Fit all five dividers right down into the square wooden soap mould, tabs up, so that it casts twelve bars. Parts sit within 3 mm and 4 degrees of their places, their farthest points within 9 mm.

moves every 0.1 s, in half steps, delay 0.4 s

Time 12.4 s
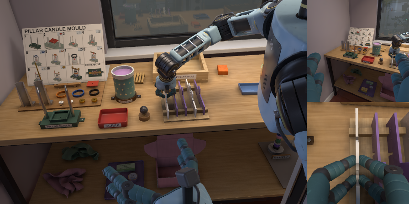C534 R506656494497586550600500505000t519492630i519506631m481506631r481492631e569590508 L495585325454507588589502546112t519566631i519434631m481434631r481566631e580621302

R503424501
R501400502
R504386514500494500500
R508386531500486500500
R517410558502472499500
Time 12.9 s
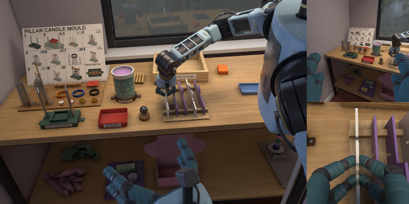C534 R506652494497586550600500505000t519492630i519506631m481506631r481492631e570589508 L495585325454507588589502546112t519566631i519434631m481434631r481566631e580621302

R524440580502460499500
R530468595503452501500
R532484602503450501500
R531490604503448501500
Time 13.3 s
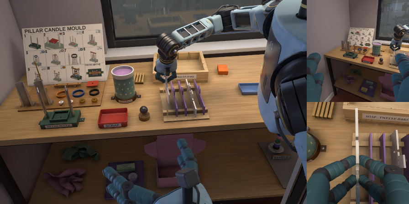C534 R507635497495587550600500510000t519492630i519506631m481506631r481492631e572583511 L495585325454507588589502546112t519566631i519434631m481434631r481566631e580621302

R531494604503448501500
R531494604501448502500
R531494604501448502500
R531494604501448502500
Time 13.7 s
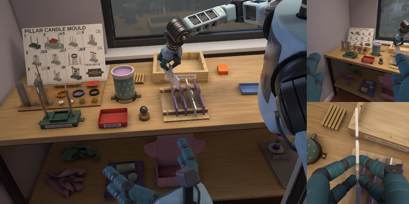C534 R511630512482586548594500535000t519492630i519506631m481506631r481492631e587575517 L495585325454507588589503546112t519566631i519434631m481434631r481566631e580621302

R531494604502448503500
R531494604502448503500
R531492604502448503500
R529492605502448503500
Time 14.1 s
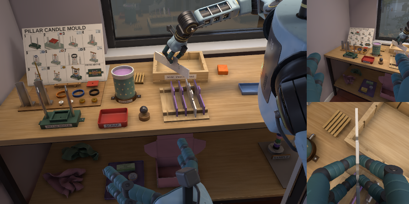C534 R515629528469586541580500560000t519492630i519506631m481506631r481492631e604569518 L495585325454507588589502546112t519566631i519434631m481434631r481566631e580621302

R530492607504448502500
R529494608504448502500
R529494608504448502500
R528496607502448503500
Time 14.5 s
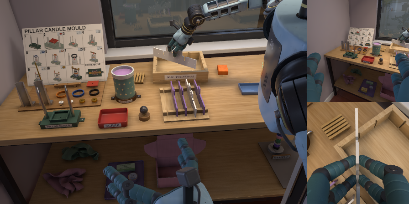C534 R519629545458586531560501580000t519492630i519506631m481506631r481492631e615563516 L495585325454507588589503546112t519566631i519434631m481434631r481566631e580621302

R527498602502448503500
R526508593502450503500
R522520579502458503500
R514528558502470503500
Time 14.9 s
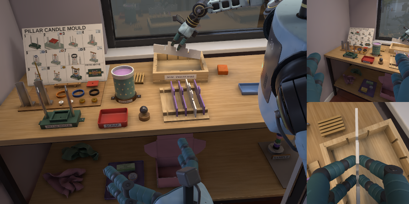C534 R524628562451585518535500594000t519493630i519506631m481506631r481492631e616563516 L495584325454507588589503546112t519566631i519434631m481434631r481566631e580621302

R511532534503482501500
R506524516t500526483
hold
hold
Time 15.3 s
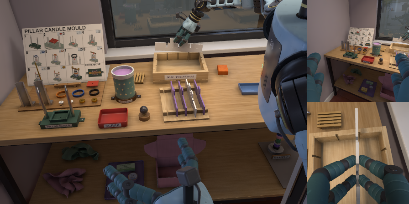C534 R527630577446584504509501600000t519493630i519506631m481506631r481492631e607567518 L495584325454508588589503546112t519566631i519434631m481434631r481566631e580621302

hold
hold
hold
hold
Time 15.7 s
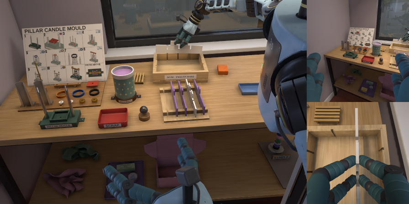C534 R528634580446584502503500600000t519492630i519506631m481506631r481492631e601571518 L495585325454508588589503546112t519566631i519434631m481434631r481566631e580621302

hold
R499496496
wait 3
R501500497
R499506496504500499500
R498514494
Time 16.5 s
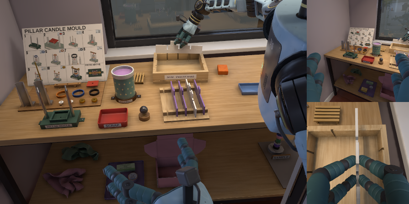C534 R528634580446584502504500600000t519492630i519506631m481506631r481492631e601571518 L495585325454508588589503546112t519566631i519434631m481434631r481566631e580621302

R499520496
R499522496
R501520497
R501518497
R502514499
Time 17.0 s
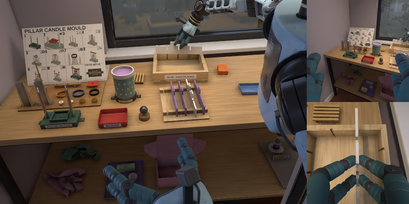C534 R527636580446584504504498600000t519492630i519506631m481506631r481492631e602571518 L495585325454508588589503546112t519566631i519434631m481434631r481566631e580621302

R502514499
R503512498
R505512497
R508510497
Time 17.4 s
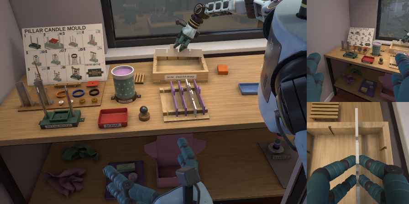C534 R527639580446584504504498600000t519492630i519506631m481506631r481492631e601572518 L495585325454508588589503546112t519566631i519434631m481434631r481566631e580621302

R506510498
R503508498501500497500
R501508497
R501508497499500496500
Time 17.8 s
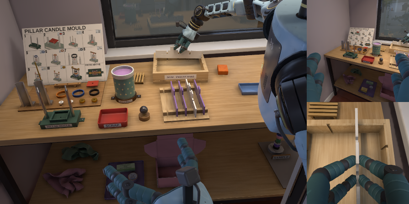C534 R527642580446584504504498600000t519492630i519506631m481506631r481492631e600573518 L495585325454508588589503546112t519566631i519434631m481434631r481566631e580621302

hold
R501502497501500497500
hold
hold
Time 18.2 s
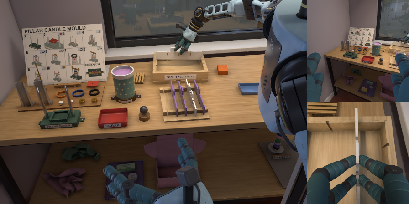C534 R528643579447585504504498600000t519492630i519506631m481506631r481492631e599574518 L495584325454508588589503546112t519566631i519434631m481434631r481566631e580621302

hold
R499504498501500497500
R496512498499500496500e481502501
R496518498
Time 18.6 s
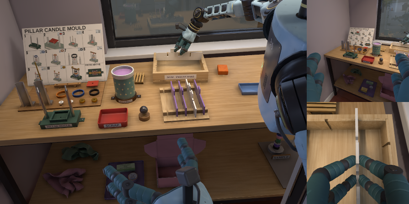C534 R528644579448586504503498600000t519492630i519506631m481506631r481492631e599574518 L495585325454508588589503546112t519566631i519434631m481434631r481566631e580621302

R499522498
R501524497t500525484i500461466m500461466
R503528498
R503526498
R502522499
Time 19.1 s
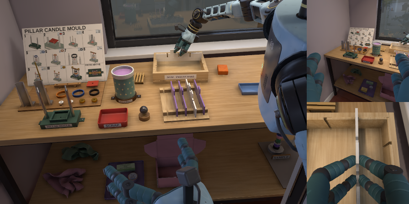C534 R527646580450586504503498600000t519492630i519506631m481506631r481492631e597574518 L495585325454508588589503546112t519566631i519434631m481434631r481566631e580621302

R501516497
R501512497
hold
hold
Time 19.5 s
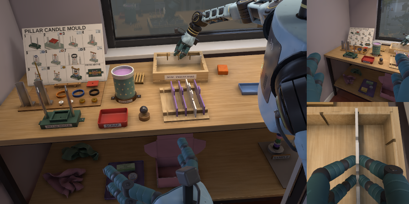C534 R527651580450587503503498600000t519492630i519506631m481506631r481492631e594576518 L495584326454508588589503546112t519566631i519434631m481434631r481566631e580621302

hold
R502498499t500520489i500468476m500468476r500533477
R502496499t500507497i500488494m500488494r500512494
Rt500499500i500501500m500501500r500499500
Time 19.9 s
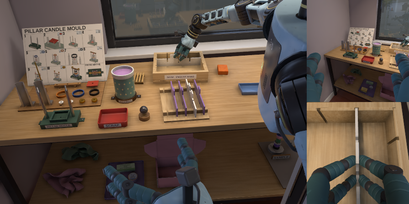C534 R527653580450587504503498600000t519492630i519506631m481506631r481492631e593578517 L495585325454508588589503546112t519566631i519434631m481434631r481566631e580621302

Rt500497500i500503500m500503500r500497500
Rt500495500i500504500m500504500r500495500
Rt500494500i500507499m500507499r500494499
Ri500506500r500496500
Rt500498501i500504500m500504500
R501488497i500501500m500501500
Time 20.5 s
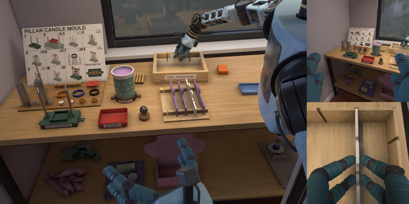C534 R527653580450587503503498600004t519490630i519510631m481509631r481489631e593578517 L495585325454508588589503546112t519566631i519434631m481434631r481566631e580621302

R501472497
R502446496
R503420498
R500404486500506500500
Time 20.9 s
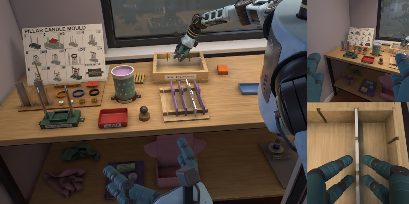C534 R527653580450587503503498600015t519484631i519515631m481515631r481485631e593578517 L495585325454508588589503546112t519566631i519434631m481434631r481566631e580621302

R493402464500516500500
R485418438500528500500
R481442417500538500500
R478464402498544501500
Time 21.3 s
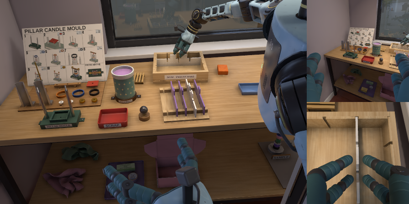C534 R527645579450587504504498600014t519485631i519515631m481515631r481485631e596574518 L495585325454508588589503546112t519566631i519434631m481434631r481566631e580621302

R475482397498548501500
R472492393497548502500
R472496393498550501500
R472498393498550501500
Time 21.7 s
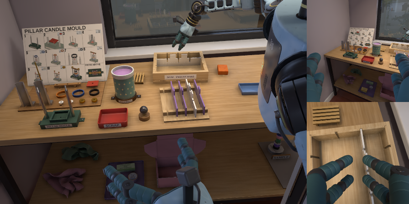C534 R525633571452587512519497598014t519485631i519515631m481515631r481485631e608567518 L495584325454508588589503546112t519566631i519434631m481434631r481566631e580621302

R473498395499550503500
R472498396499550503500
R472498396499550503500
R472498396498550501500
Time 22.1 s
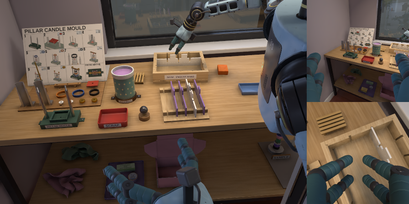C534 R521631554457587524544498590014t519485631i519515631m481515631r481485631e614564516 L495585325454508588589503546112t519566631i519434631m481434631r481566631e580621302

R473498398499550503500
R473498398499550503500
R475498397499550503500e414528504
R473498398498550501500
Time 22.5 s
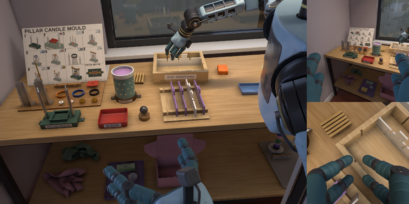C534 R516631538464587535567498574014t519485631i519515631m481515631r481485631e611566517 L495585325454508588589503546112t519566631i519434631m481434631r481566631e580621302

R473498398500550500500
R473498398500550500500
R473498398500550500500
R476498403500546500500
